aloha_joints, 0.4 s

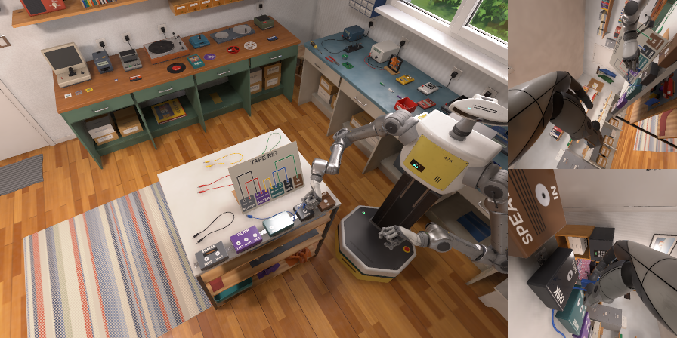R joints -2 40 -12 124 46 -45 -68, 582 -310 83, 78 -12 -61, 18 98 4, 0, tips 18 41 122, 19 60 124, 7 49 68, -11 47 60. L joints 0 39 -40 139 3 -27 -4, 483 80 181, 73 -32 -60, -18 76 -63, 14, tips 16 -29 122, 18 -72 124, 7 -47 80, -11 -44 71. Torso joints 799. Base. Camera 1251 134 1408, -36 -49 -79, -79 62 -2
[0.007, 0.682, -0.706, 2.421, 0.051, -0.473, -0.066, 0.14, 0.016, -0.029, 0.122, 0.018, -0.072, 0.124, 0.007, -0.047, 0.080, -0.011, -0.044, 0.071, -0.037, 0.701, -0.202, 2.165, 0.794, -0.781, -1.194, 0.00, 0.018, 0.041, 0.122, 0.019, 0.060, 0.124, 0.007, 0.049, 0.068, -0.011, 0.047, 0.060, 0.799, 0.000, 0.000, 0.000]

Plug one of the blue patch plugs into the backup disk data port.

[0.007, 0.682, -0.706, 2.421, 0.051, -0.473, -0.066, 0.14, 0.016, -0.029, 0.122, 0.018, -0.072, 0.124, 0.007, -0.048, 0.081, -0.011, -0.044, 0.071, -0.039, 0.697, -0.209, 2.154, 0.792, -0.771, -1.202, 0.00, 0.014, 0.052, 0.117, 0.021, 0.050, 0.119, 0.007, 0.049, 0.068, -0.011, 0.047, 0.060, 0.799, 0.000, 0.000, 0.000]
